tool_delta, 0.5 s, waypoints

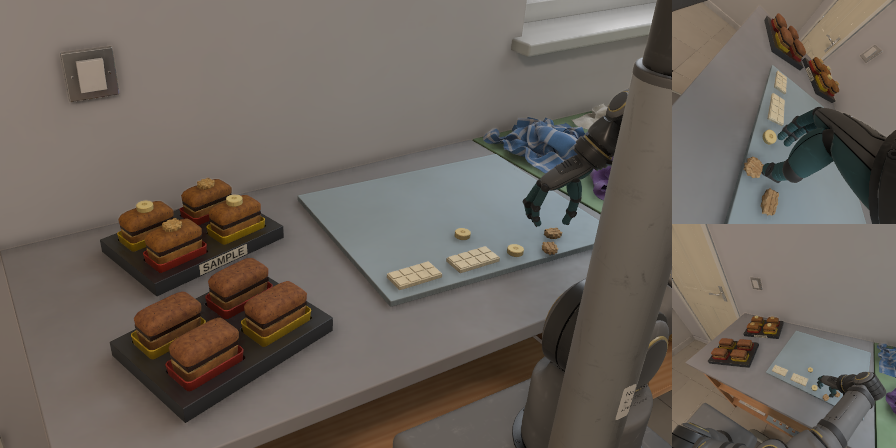R 377 613 1061, 0 100 -1, -100 0 -5, 38, tips 13 14 105, 17 64 105, 3 64 106. Base. Camera 693, 0 51 86, 100 -1 0

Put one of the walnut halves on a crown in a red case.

R496492546501499498499t500500500i500499500m500500500 B500500500
